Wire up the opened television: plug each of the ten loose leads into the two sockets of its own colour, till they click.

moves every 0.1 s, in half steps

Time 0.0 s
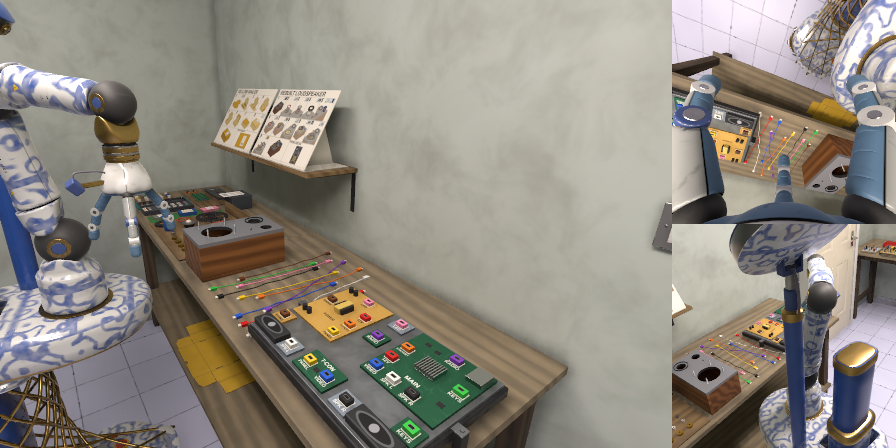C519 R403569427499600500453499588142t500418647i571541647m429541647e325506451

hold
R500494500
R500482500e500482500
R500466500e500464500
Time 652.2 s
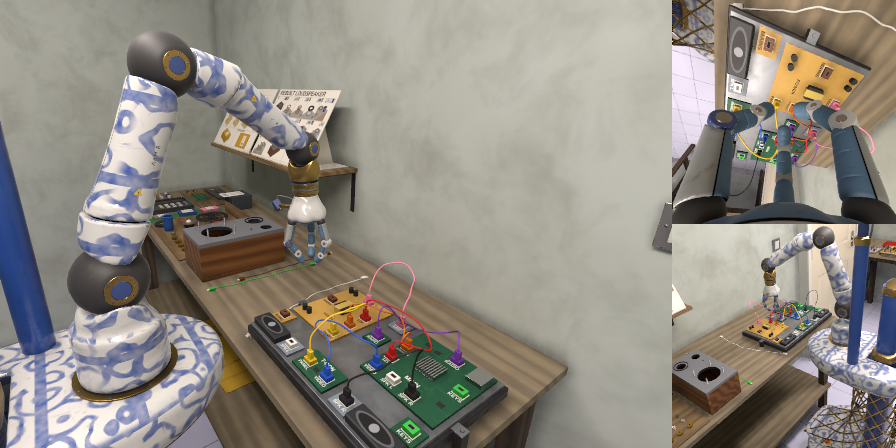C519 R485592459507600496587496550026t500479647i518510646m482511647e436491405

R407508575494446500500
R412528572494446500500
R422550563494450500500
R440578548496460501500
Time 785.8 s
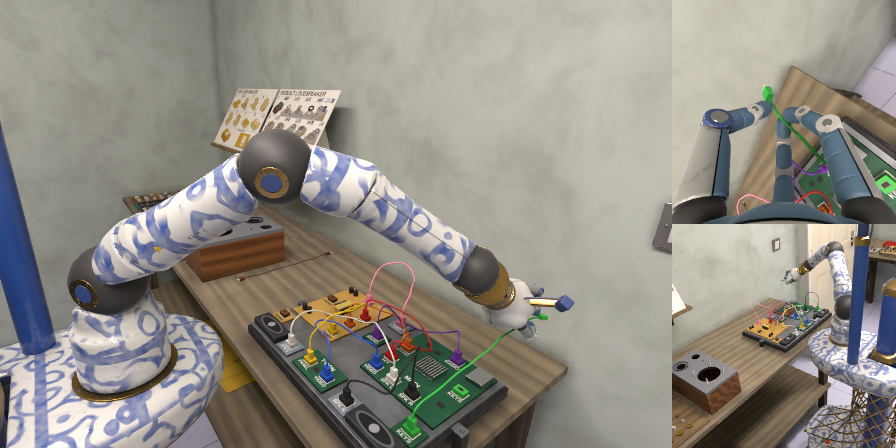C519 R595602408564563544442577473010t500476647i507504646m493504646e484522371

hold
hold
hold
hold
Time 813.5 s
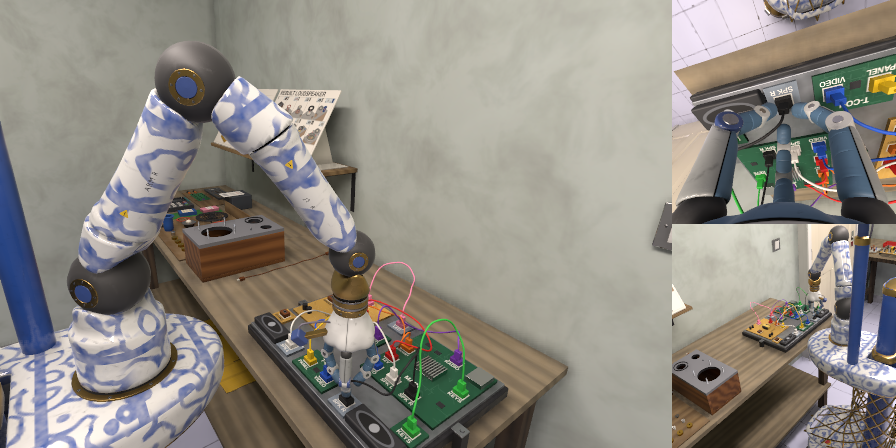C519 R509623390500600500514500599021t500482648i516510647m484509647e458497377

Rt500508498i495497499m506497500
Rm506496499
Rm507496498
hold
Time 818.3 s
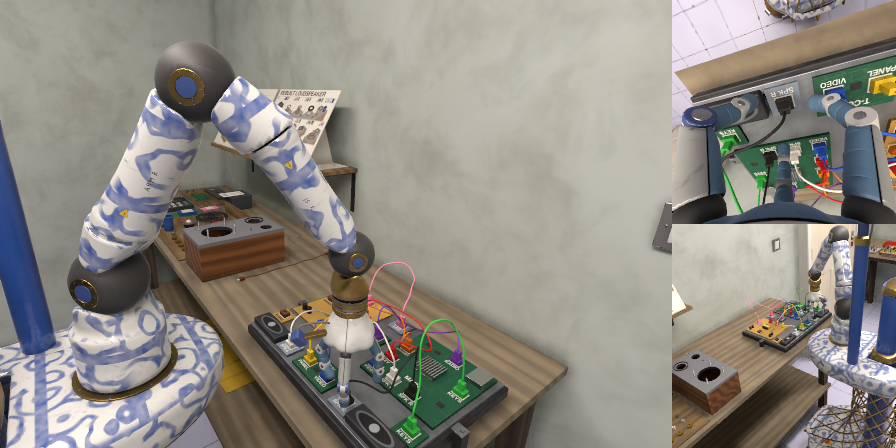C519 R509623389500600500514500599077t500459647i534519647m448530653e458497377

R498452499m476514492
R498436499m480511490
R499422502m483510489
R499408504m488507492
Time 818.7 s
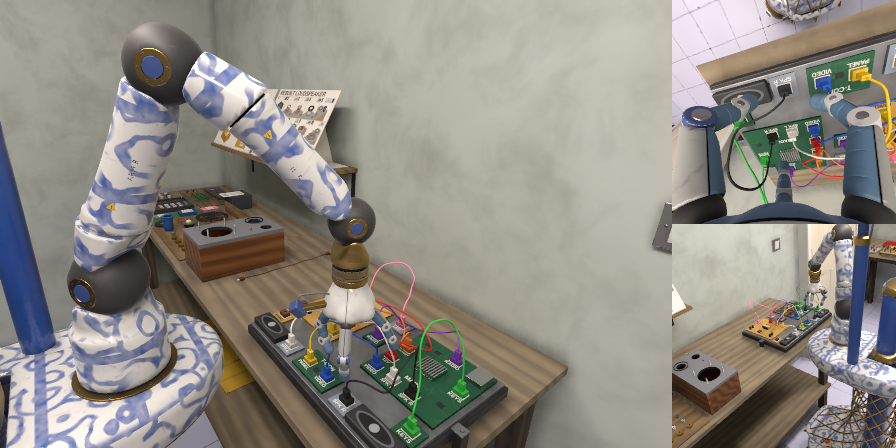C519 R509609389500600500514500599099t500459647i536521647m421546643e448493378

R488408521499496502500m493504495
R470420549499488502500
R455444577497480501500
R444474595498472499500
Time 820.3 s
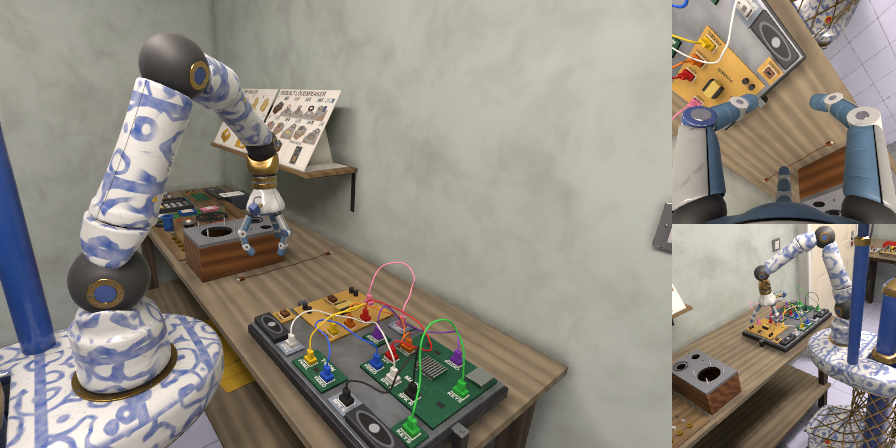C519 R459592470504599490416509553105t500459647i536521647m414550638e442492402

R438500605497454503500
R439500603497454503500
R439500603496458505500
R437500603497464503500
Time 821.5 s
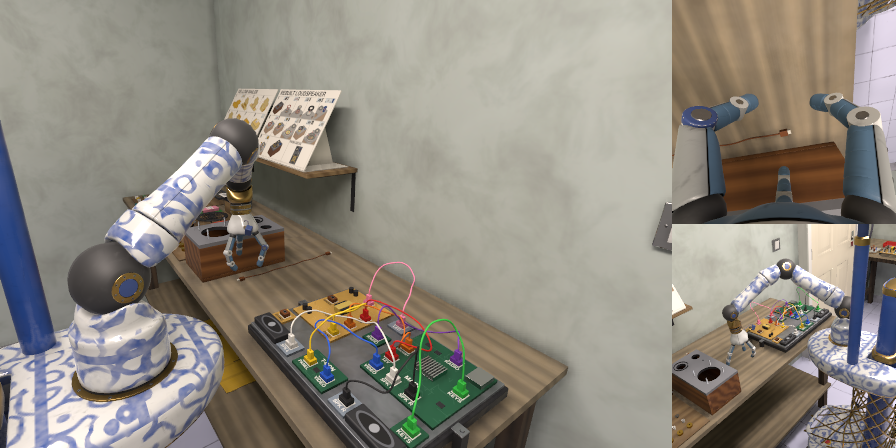C519 R436624509506599487401507508105t500459647i536521647m414550638e451525446

R500556500
R500542500
R501528498
hold
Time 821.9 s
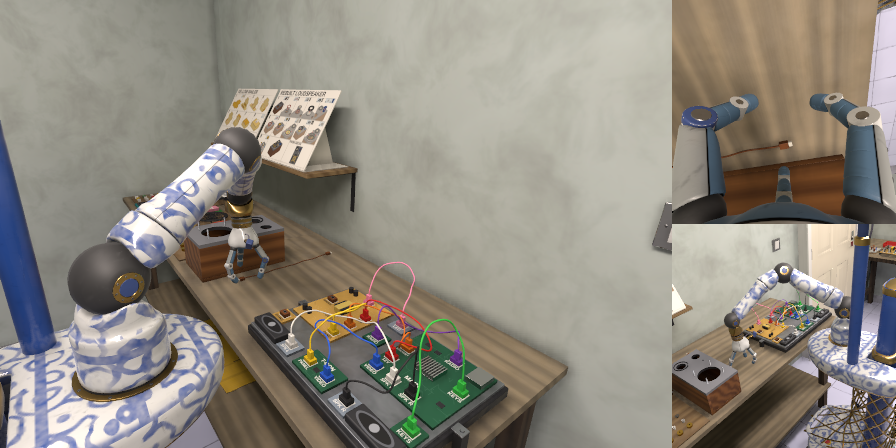C519 R435632509506599487401507508105t500459647i536521647m414550638e451529448

R500500500
hold
hold
R496508499500502500500
R492518499500504500500
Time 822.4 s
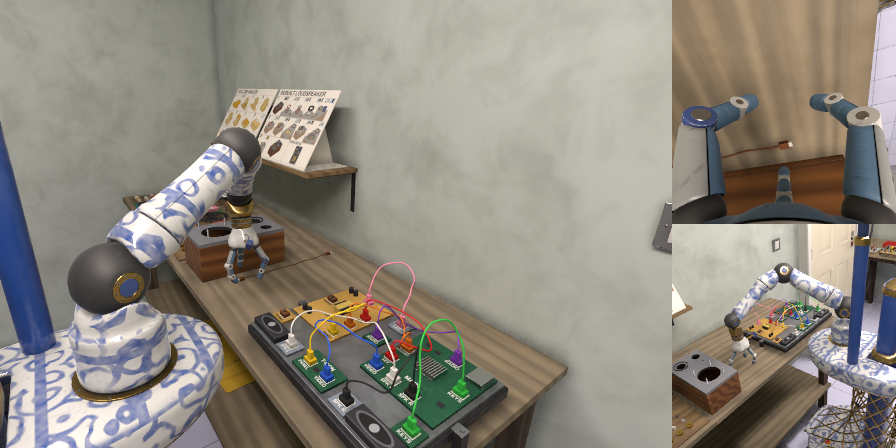C519 R435633509506599487401507508105t500459647i536521647m414550638e451529449

R490526498500508500500
R491530497500508500500
R494528498500506500500
R498524499
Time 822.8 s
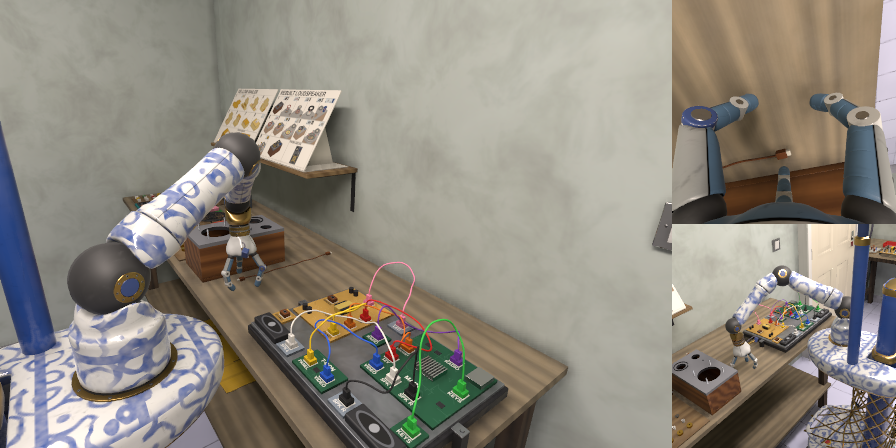C519 R433639508505599487401507514105t500459647i536521647m414550638e450532451

R500520500
R500516500
R504508495
R509502488
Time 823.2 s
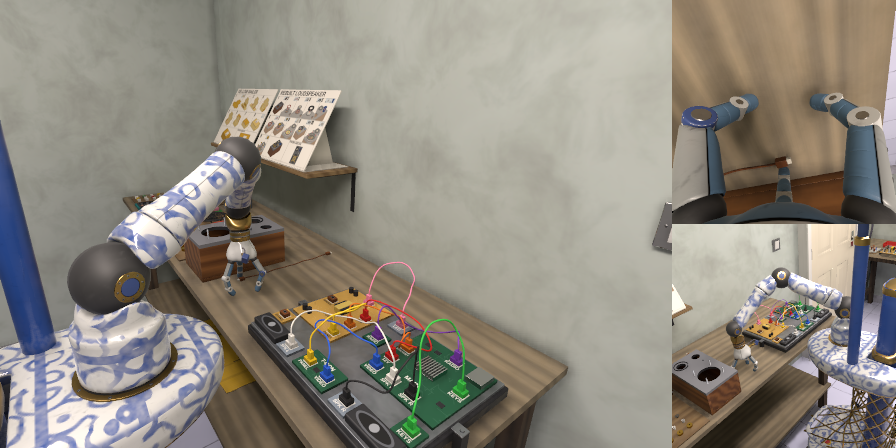C519 R433642508505599487401507514105t500459647i536521647m414550638e450534452

R512498483
R516498480
R517500476
R517500476
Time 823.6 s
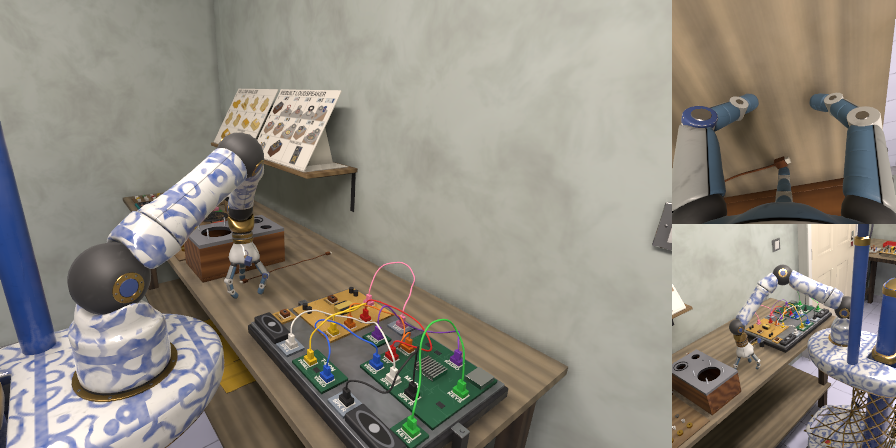C519 R437642504505599487401507514105t500459647i536521647m414550638e453531449

R513500481
R509498486
R505492491
R501486496
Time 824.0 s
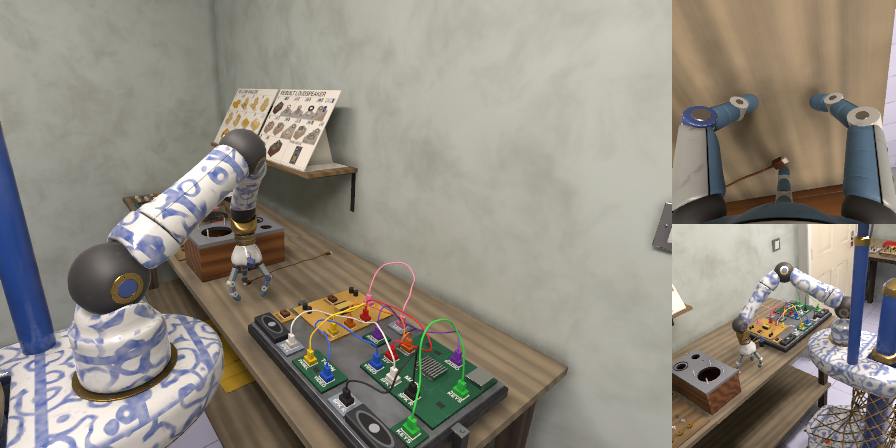C519 R439642501505599487401507514105t500459647i536521647m414550638e454529447

R500480500
R499478502
R499480502
R499484502
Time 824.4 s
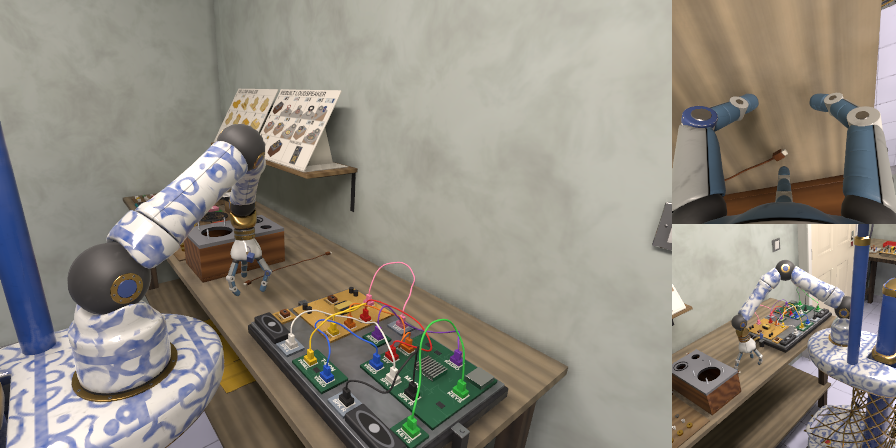C519 R439637501505599487401507514105t500459647i536521647m414550638e454527445

hold
hold
hold
R500498500m511494507
Rm513492507
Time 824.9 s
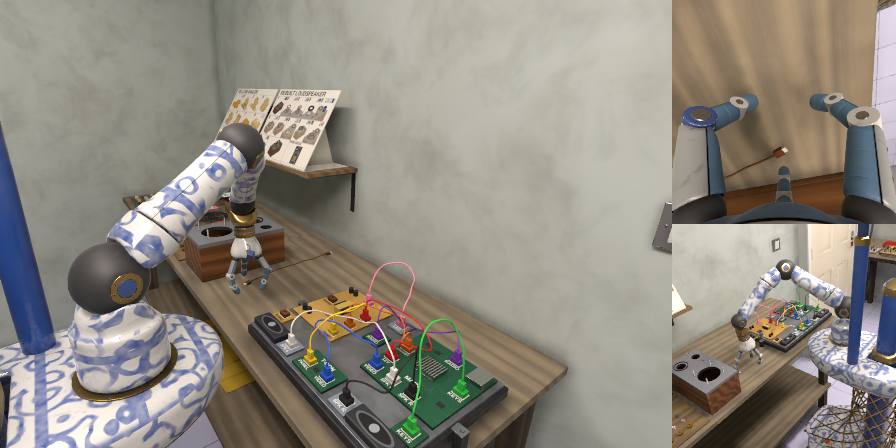C519 R439636501505599487401507514103t500459647i536521647m416549639e454526445

Rm523487511
Rm524486509
Rm524486507
Rm524486504
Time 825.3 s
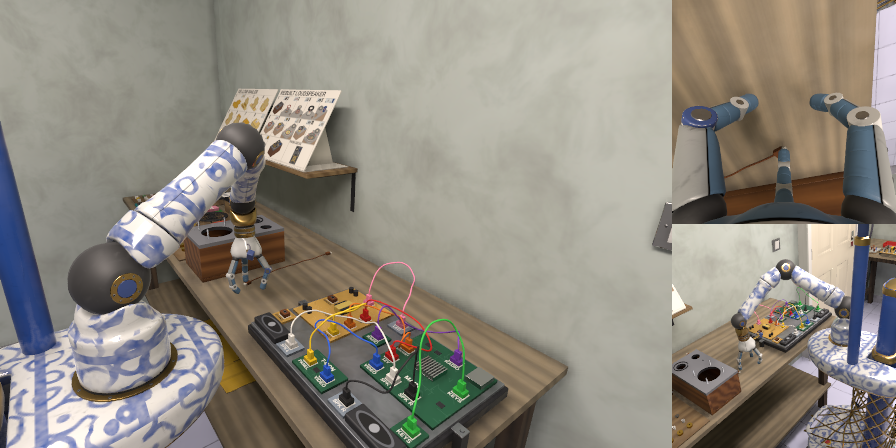C519 R439636501505599487401507514083t500459647i536521647m443533651e454526445

Rm519489501
Rm515491499
Rm511494498
Rm509495497
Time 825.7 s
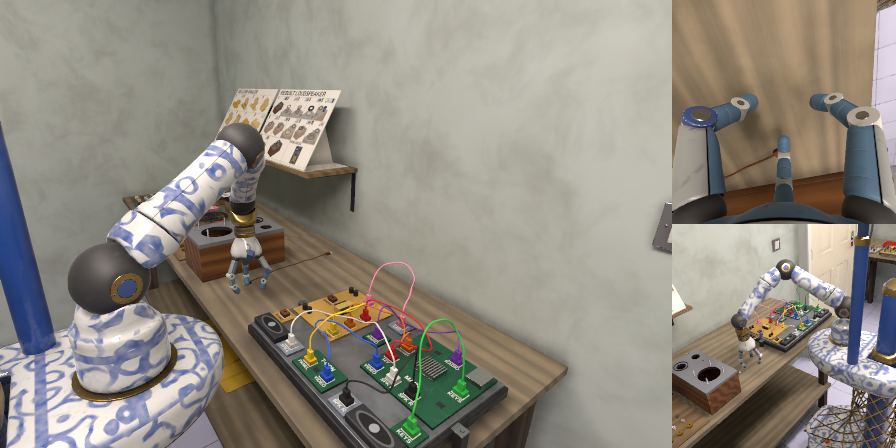C519 R439636501505599487401507514067t500459647i536521647m463521651e454526445

Rm508496497
Rm506496496
R499500502m501499500
R497498514502500501500m500499500
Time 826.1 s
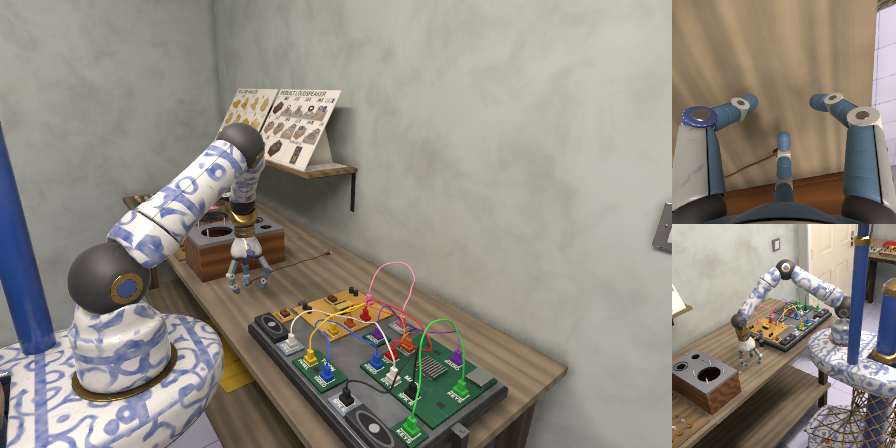C519 R439636501505599487401507514061t500459647i536521647m471517647e454527445

R494498528505498504500m501500500
R491498542508496507500m500500499
R492498550514496509500
R493496555517496511500m500500499
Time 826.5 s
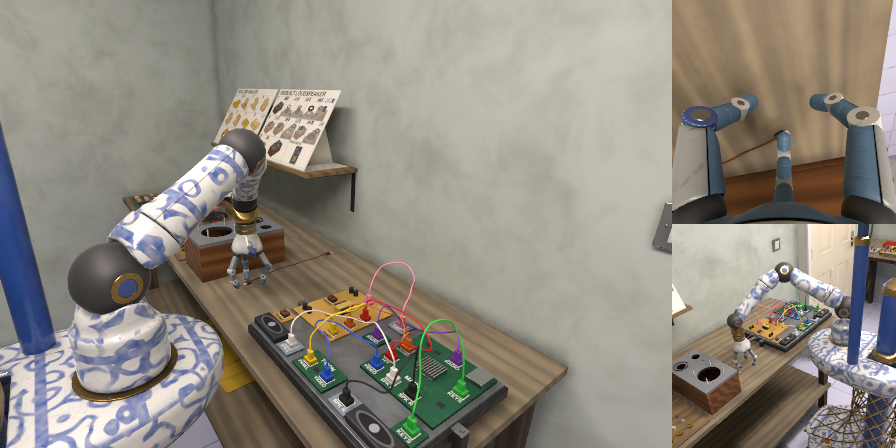C519 R437636510501600493401501512061t500459647i536521647m471517647e454530447

R491496554517494512500m501499500
R492496550516494510500m501499500
R493498542512496507500m501499500e511522506
R494496534509498505500
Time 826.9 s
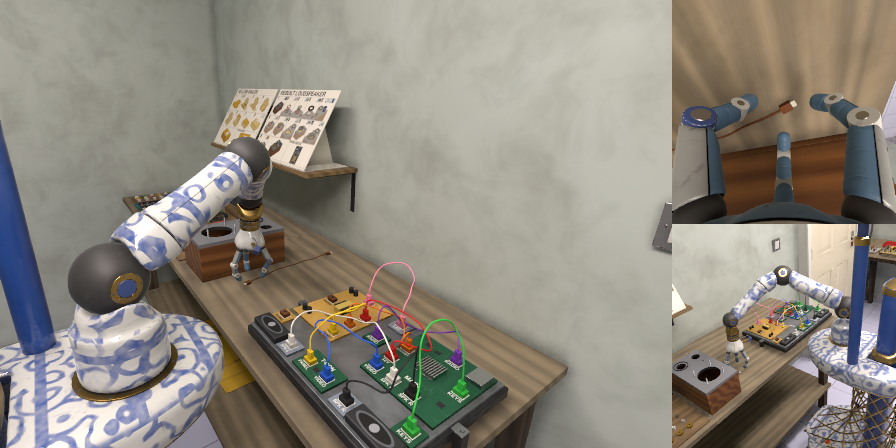C519 R435635520494600502401494508061t500459647i536521647m471516647e456535449

R495498526
hold
R499500504502500501500
hold
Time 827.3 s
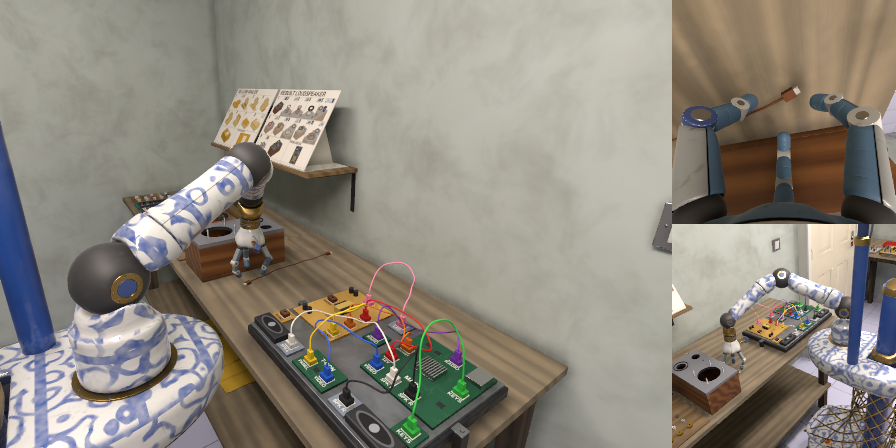C519 R434635525492600505401492507061t500459647i536521647m472516647e456537450

hold
Rt500501500m501500500
hold
hold
hold
Rt500501500
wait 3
Rt500501500
hold
hold
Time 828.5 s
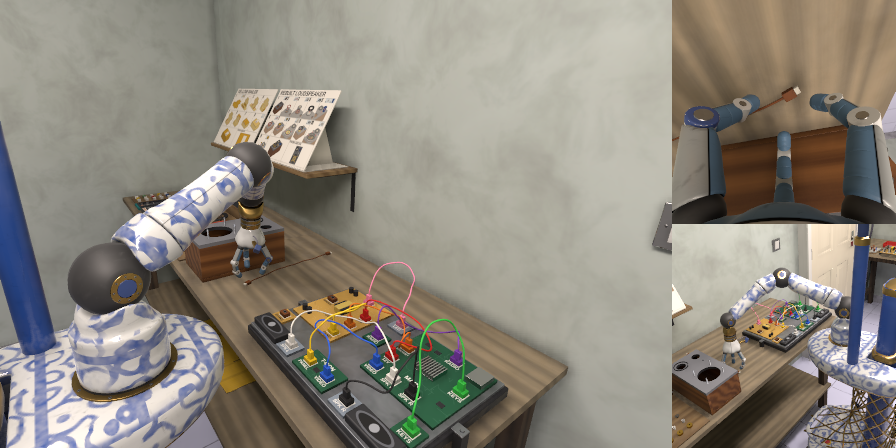C519 R434635525492599506401491507059t500461647i536521647m472516647e456537450

R503510503495498496500t500506503m505497501
R508520507491498490500t500506503
R509524510491498490500t500506503m505497501
R508524507492498493500t500508502m505497501
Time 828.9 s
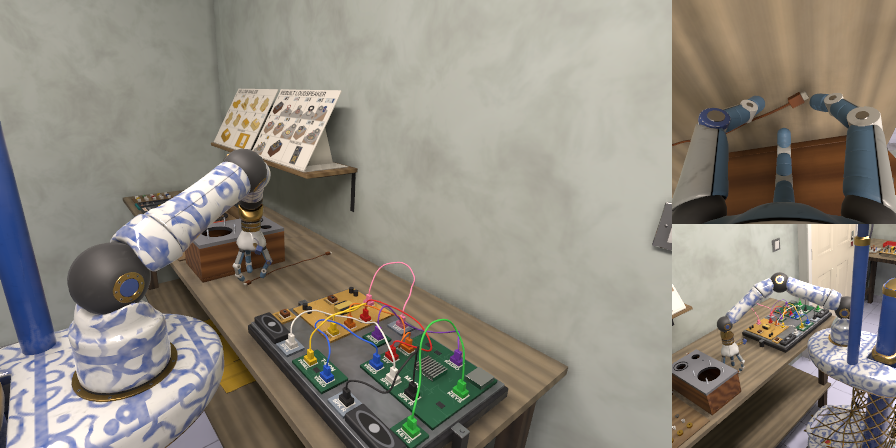C519 R436639526497600499400497506051t500467650i536521647m477513648e453541454

R505522504t500510501m505497501
R501520503499500497500t500512499m506497500
R500514500t500514498m507496499
R500508500t500514497m508495499
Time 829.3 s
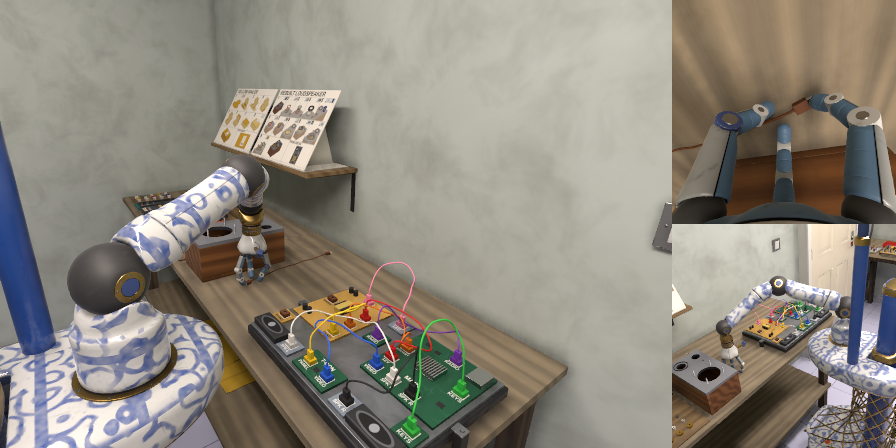C519 R436643527499600498400499506036t500482649i536521647m484509648e452544456

Rt500513497m508495498
Rt500514496i500499500m508495498
Rt500513496m509495497
Rt500503499i499498500m509495497
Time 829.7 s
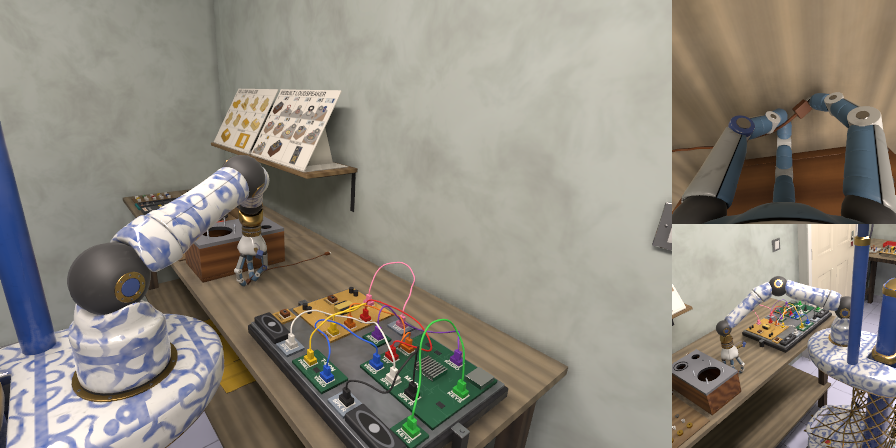C519 R436643527499600498400499506021t500496646i536521647m491505647e451544456

Rt500498500m506496497
Rt500496501m503498498
Rt500498500i498499499m502498498
Ri499501499m502499499
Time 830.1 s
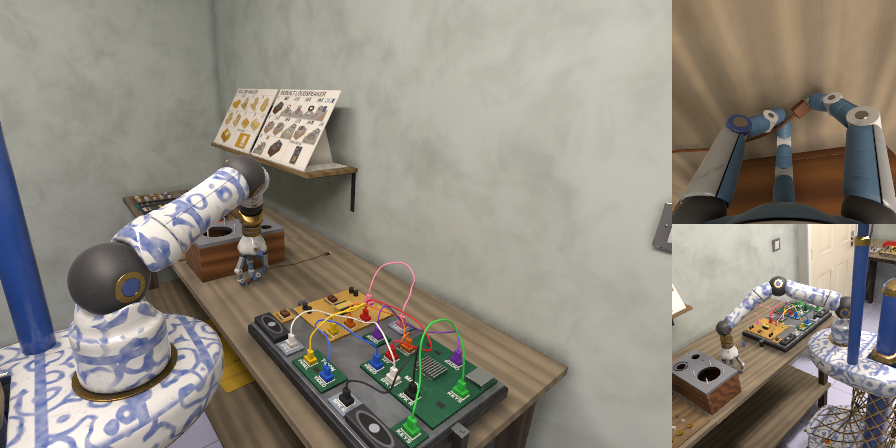C519 R436643527499600498400499506021t500493646i535519646m493504646e452544456

R500500500i499502499
R499498497495500502500i501502500
R496494492483500511500i501501501
R491492484474500518500i501500501
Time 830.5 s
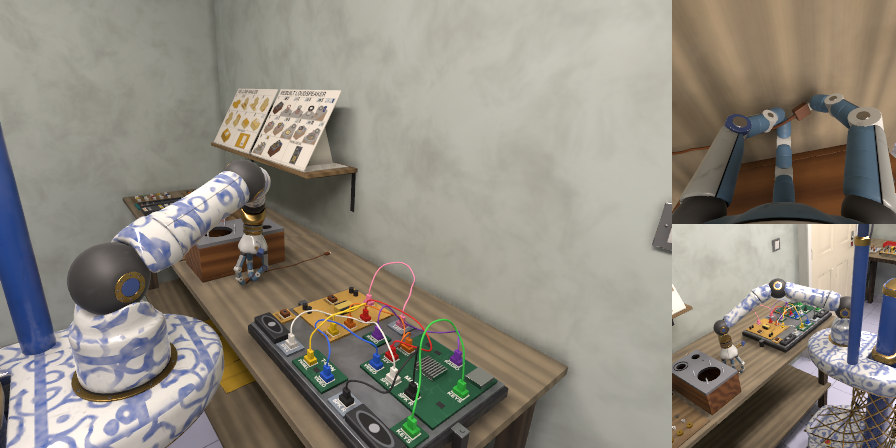C519 R435643525493599490400494506022t500492646i535521646m493504647e451547457

R485488471469502521500
R481484459469502521500
R475486451469502521500
R471488445468502523500
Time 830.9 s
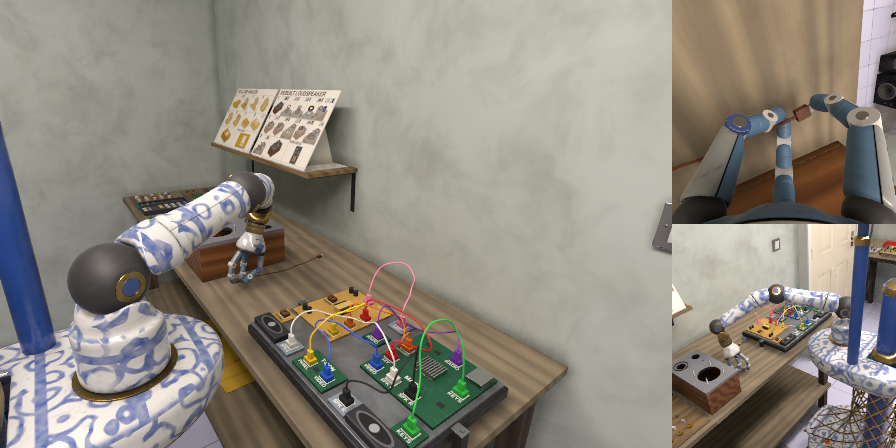C519 R431640517480593470402482510022t500492646i536521647m493504647e451554459

R470490442468500523500
R471492440469500521500
R472492443469502521500
R472496447468502523500
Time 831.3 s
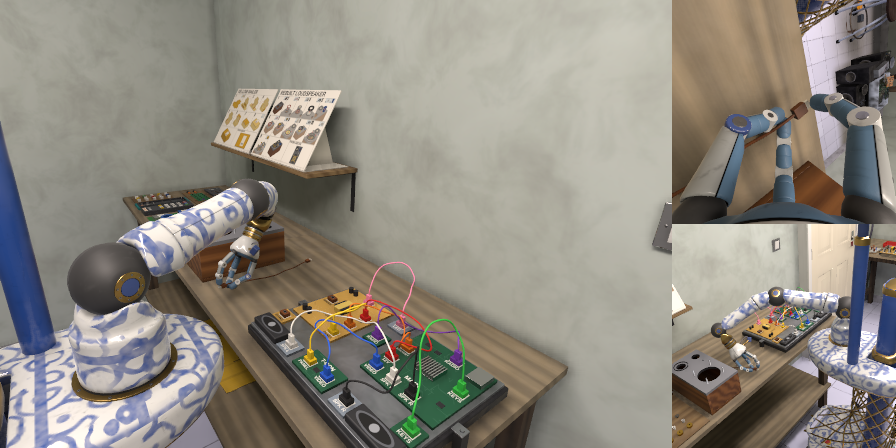C519 R423637502464578448407469518022t500492646i536521647m493504647e453558459

R475498453468500523500
R478500456471500521500
R481500463472502519500
R487500472474502518500
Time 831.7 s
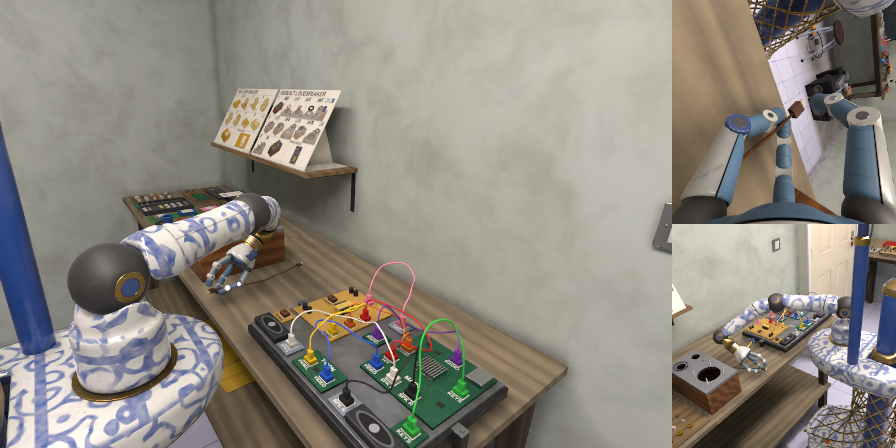C519 R419636493453558434413459526022t500492646i536521647m493504647e453567459

R490502480477500515500
R493500485483500511500
R496500492492500505500
hold
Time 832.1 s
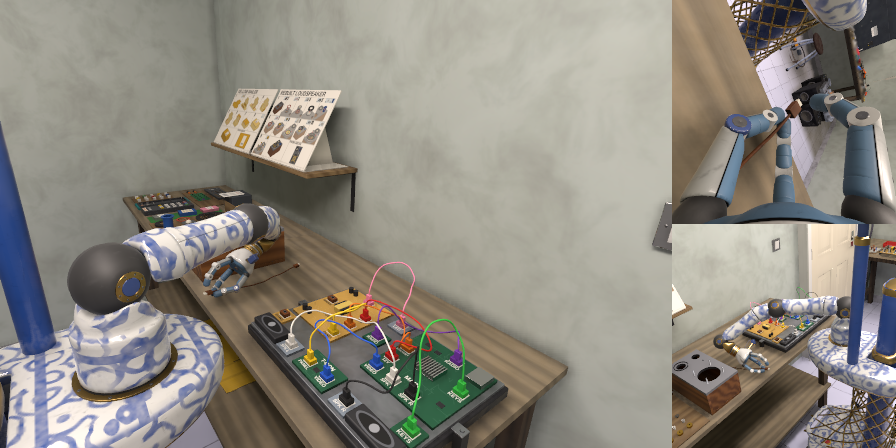C519 R417636490449548428415456531022t500492646i535521647m493504647e452573460

hold
hold
Ri494496501
Ri496497502
Ri496497502
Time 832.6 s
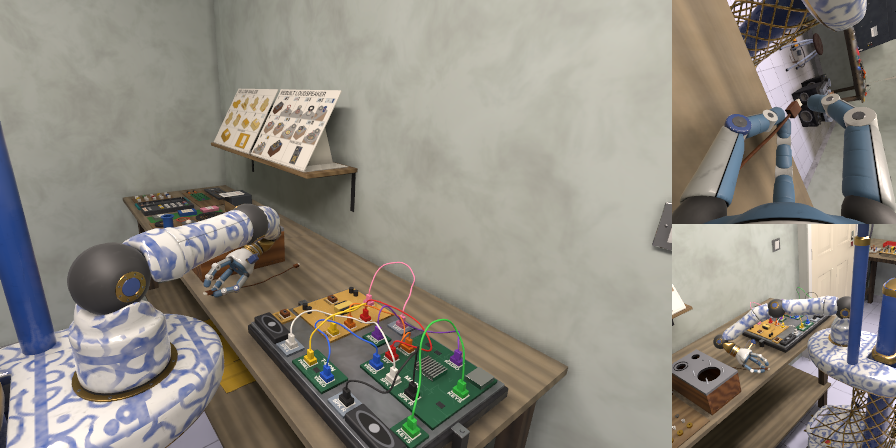C519 R417636490449548428415456531019t500492646i532519648m493504647e452573460

Ri496497502
Ri496497501
Ri495497501
Ri495498501
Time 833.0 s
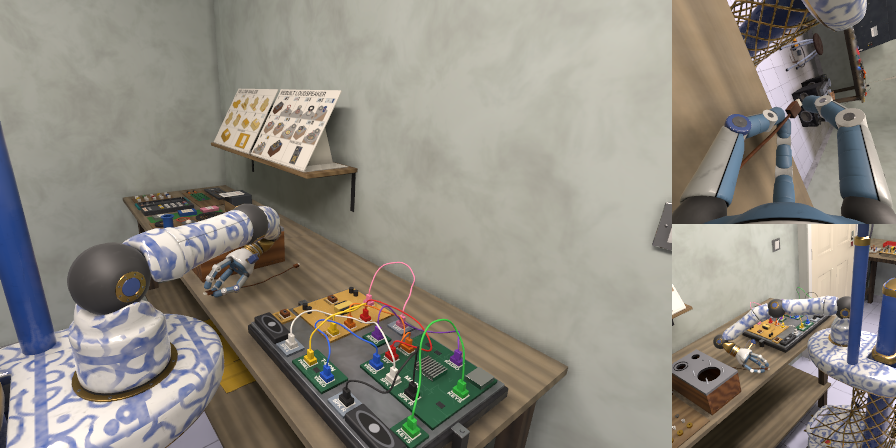C519 R417636490449548428415457531016t500492646i528516650m493504647e452573460

Ri495498501
Ri494497500
Ri493496500
Ri493496499
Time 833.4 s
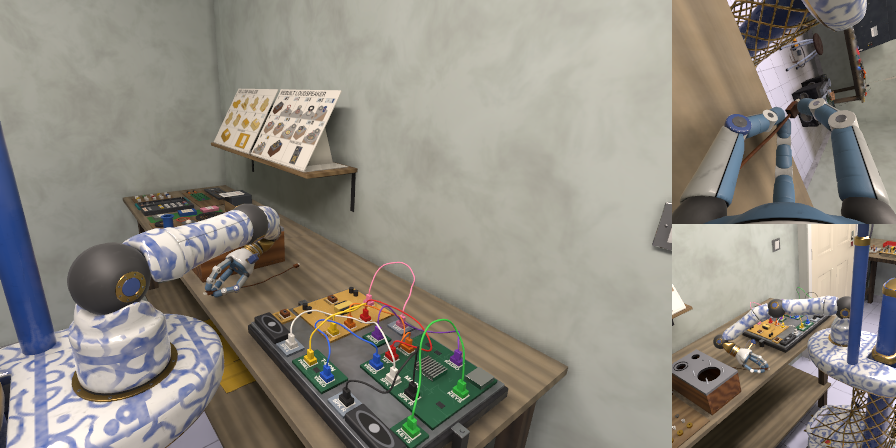C519 R417636490449548428415457531012t500492646i523514650m493504647e452573460

Ri493496499
Ri492495498
Ri492495498
Ri492495498
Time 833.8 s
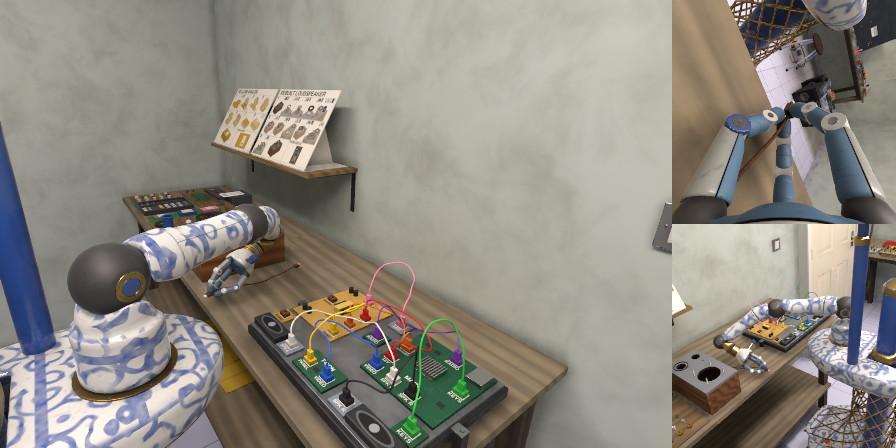C519 R417636490449548428415457531005t500492646i514508649m493504647e452573460

Ri492495497
Ri491495496
hold
Rm505499497
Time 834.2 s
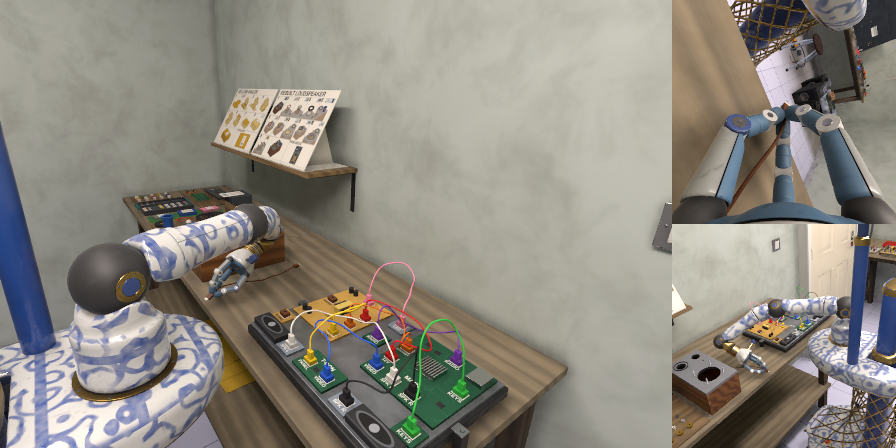C519 R417636490449548428415457531002t500492646i509504647m491504647e452573460

Rm507499496
Rm509499495
R500496500503500499500m511499494
R498480499517500487500m512499494
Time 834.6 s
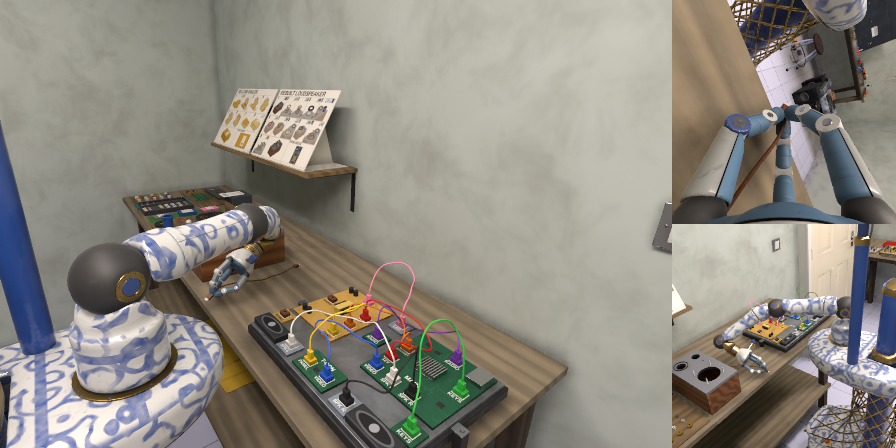C519 R417636490450548428415457530001t500492646i509504647m492504646e452573460

R498460499534500476500m512499494e548388466
R499442497541500470500
R503430499543502471500
R506420500543500471500
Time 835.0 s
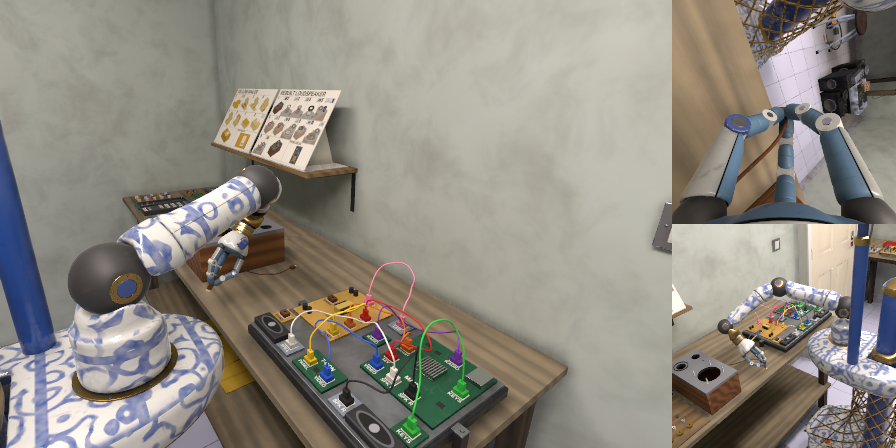C519 R417627490460572443408466521001t500492647i510503648m496506645e460545451

R511410500541500470500m497495501
R518400504541500470500t500501500m496493501
R523394506541500470500m495493501
R528386506539502469500t500503500m496493500
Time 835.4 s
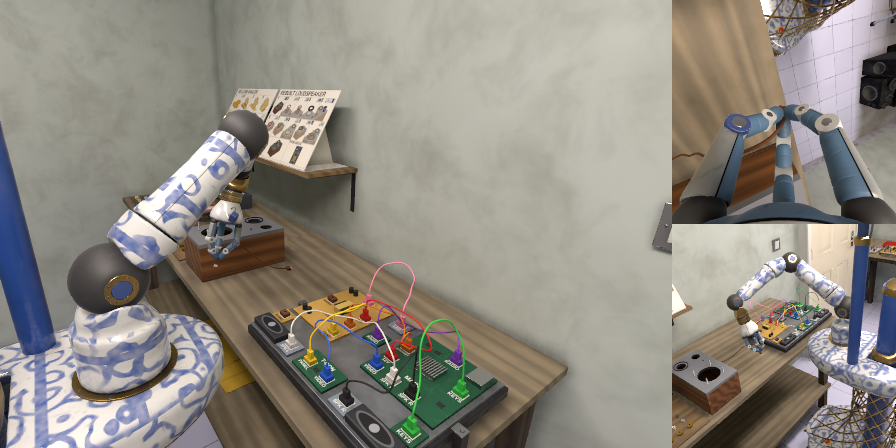C519 R422605492482595475402484512001t500490647i509503647m493502647e456517435

R529382508538502471500t500502499i494498497m501498499
R531382509530504477500i494497497m503501499
R533384510521508484500i494496497m504502499e466450441
R534384512512512491500m504503498e479472465
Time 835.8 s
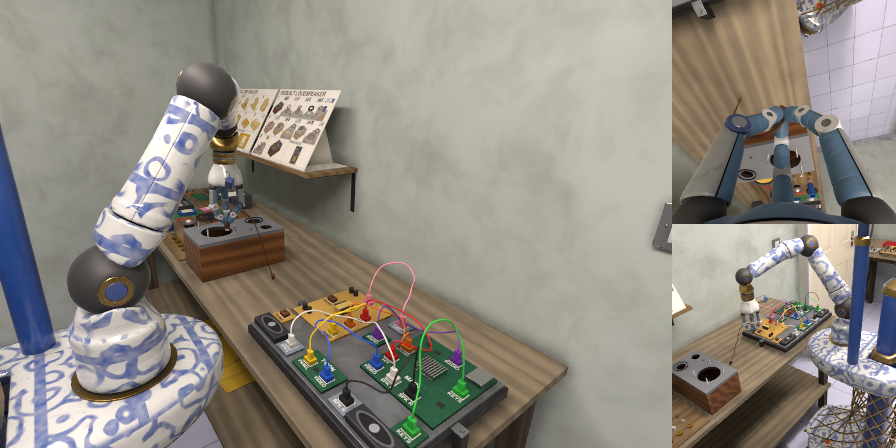C519 R429579495499600498401499513001t500491647i507504647m491501647e447500418

R534382512503516497500m507504497e486488486
R536384511498518499500
R542388509497518501500m510503496
R552394502499518502500m511501496
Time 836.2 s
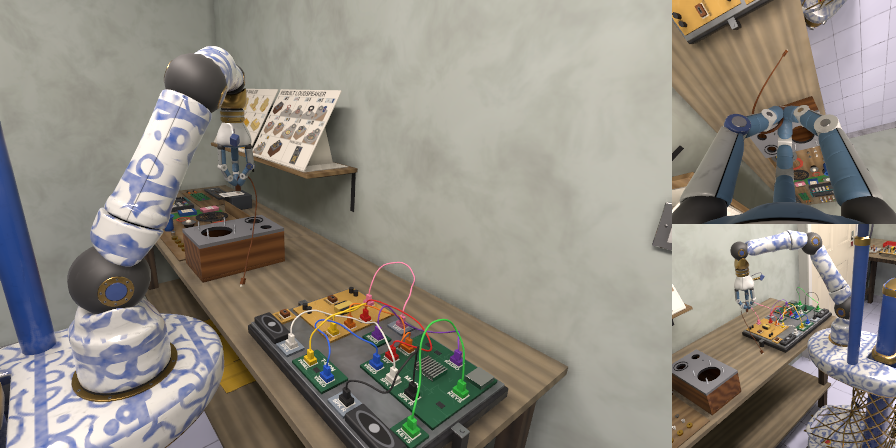C519 R437553498500600500403500526001t500490647i507503647m494506646e444498416

R566402494499518502500t500504498m509497496
R585422484497518501500t500506497m506494497
R601446473498518499500t500507496m501495499
R610470461498518499500t500509495m499495499
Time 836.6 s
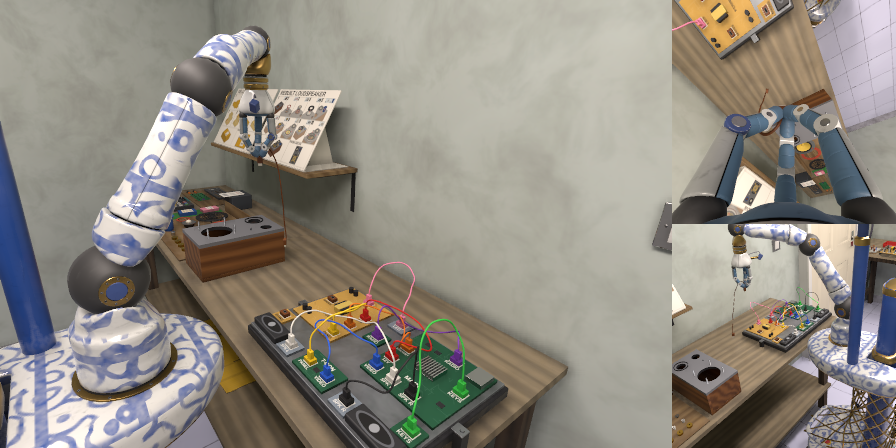C519 R455536495500600501408499539001t500490647i508502647m496507646e447499418

R614492456498518499500t500510495m497492499
R613512464498518499500t500511495
R611532476498518499500m499493499
R597558501500518500500m500492498
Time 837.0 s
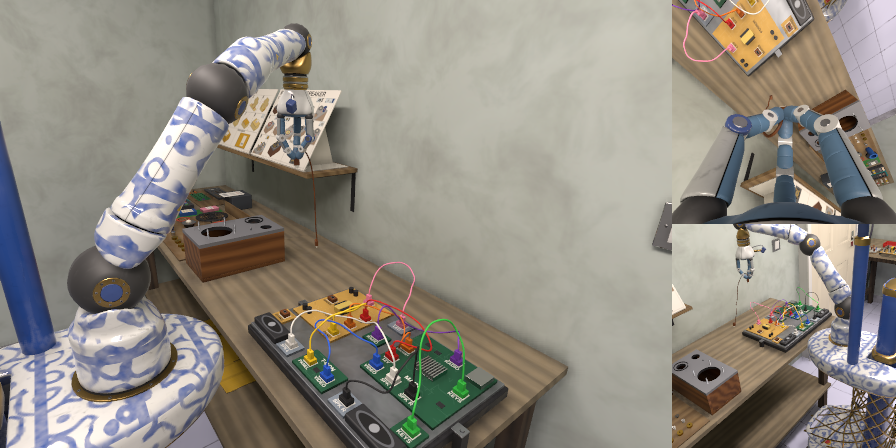C519 R477536488499600500413499550000t500492647i508503647m494505646e454502415

R583578524500520500500m501490497
R571590539499518497500e545550535
R560594539499518497500
R537594516501516498500t500500499m502496499
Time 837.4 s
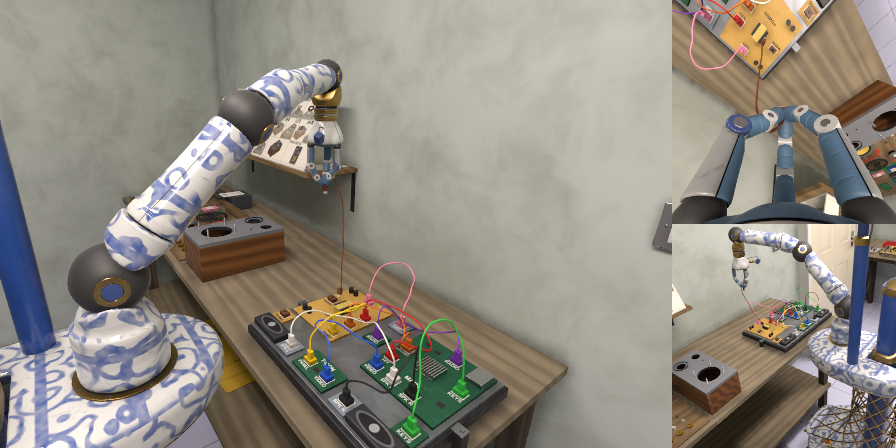C519 R496556494499600499422500563000t500492647i508503647m494505646e464512422

R509588486503514499500m502494498
R472568449503512499500t500500499m503493497
R443550422501508498500t500502499m504492496
R430544411500504500500t500504498m505492495
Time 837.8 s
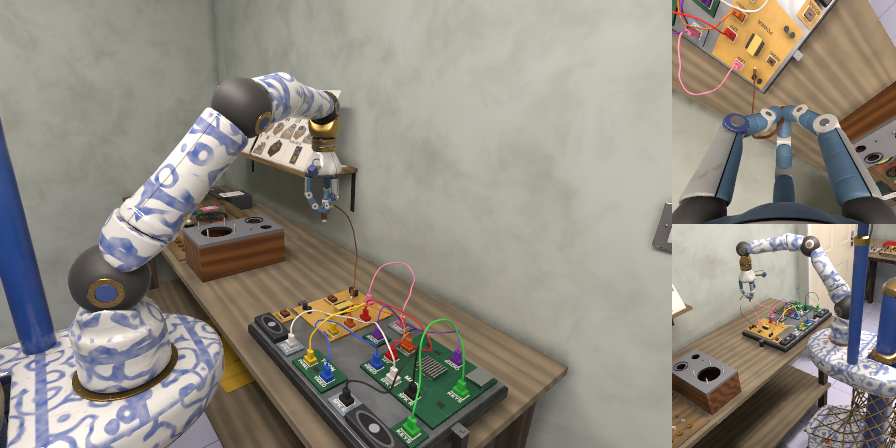C519 R492572484500600500428500569001t500490647i507501647m494503646e462504408

R430548411t500506498
R436558417
R441570428e456470456
R456580446e481488476
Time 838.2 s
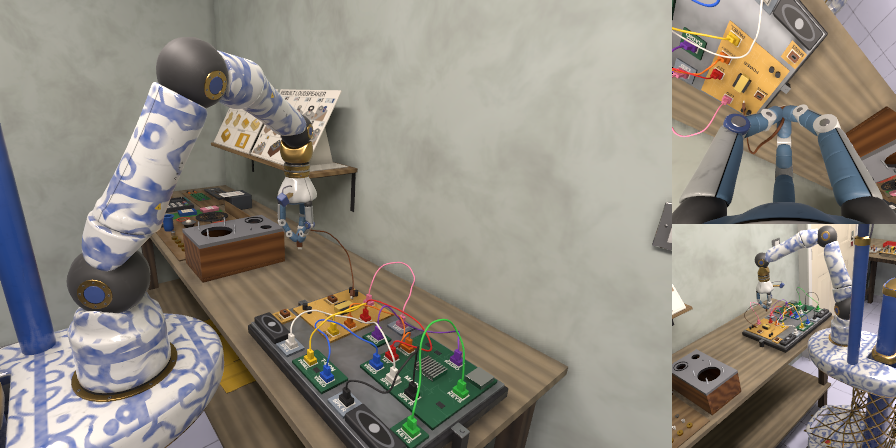C519 R478586466500600501428500570000t500490647i507502647m494504646e450494395

R471586462e502500494
R481584476e518510504
R488576485e528514512
R493566491e529516515
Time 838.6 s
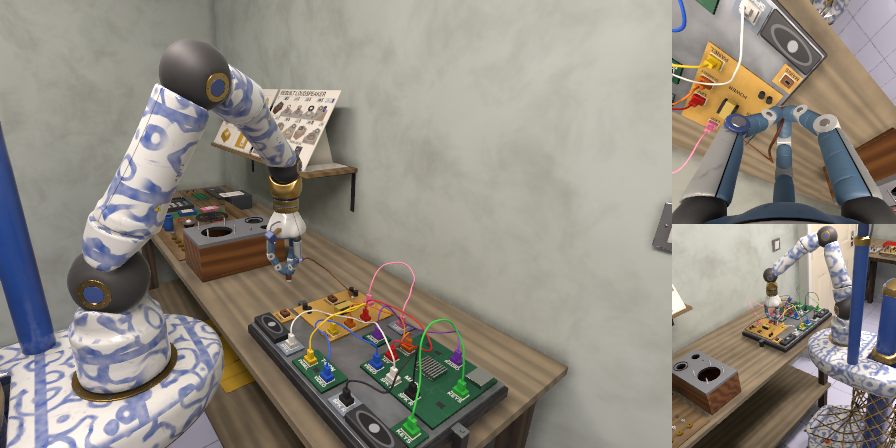C519 R473604460499600500428500570000t500490647i507502647m494504646e453495395

R498554495e526516516
R499542497e521514514
R500532500e517512512
R500518500e509508505
